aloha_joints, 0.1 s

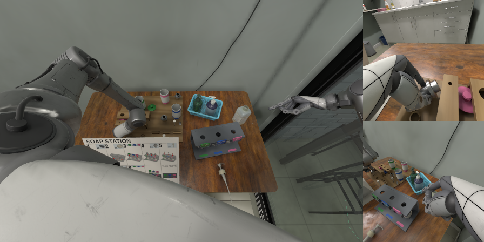R joints 35 44 -21 85 93 -84 -9, 618 -262 300, -47 33 -82, 68 73 -10, 0, tips 27 85 103, 30 114 134, 5 43 70, -11 40 63. L joints 57 53 -123 77 -109 66 32, 371 524 45, 22 36 -91, 85 -53 0, 9, tips 16 -32 134, 16 -67 135, 7 -48 73, -11 -44 65. Torso joints 912. Base. Head 22 58. Camera 120 26 846, 49 20 -85, 37 -93 0
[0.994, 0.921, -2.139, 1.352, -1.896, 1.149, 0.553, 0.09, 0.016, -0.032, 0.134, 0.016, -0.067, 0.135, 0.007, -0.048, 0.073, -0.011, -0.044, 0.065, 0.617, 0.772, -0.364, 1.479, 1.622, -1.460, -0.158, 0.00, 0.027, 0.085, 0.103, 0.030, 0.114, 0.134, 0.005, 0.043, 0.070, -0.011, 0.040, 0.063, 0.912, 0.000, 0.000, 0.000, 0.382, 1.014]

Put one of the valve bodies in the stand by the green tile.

[0.990, 0.930, -2.097, 1.319, -1.796, 1.183, 0.556, 0.00, 0.017, -0.044, 0.130, 0.019, -0.055, 0.131, 0.007, -0.048, 0.071, -0.011, -0.044, 0.063, 0.617, 0.772, -0.365, 1.478, 1.621, -1.460, -0.159, 0.00, 0.027, 0.086, 0.102, 0.031, 0.118, 0.132, 0.006, 0.043, 0.070, -0.011, 0.040, 0.064, 0.912, 0.000, 0.000, 0.000, 0.381, 1.014]
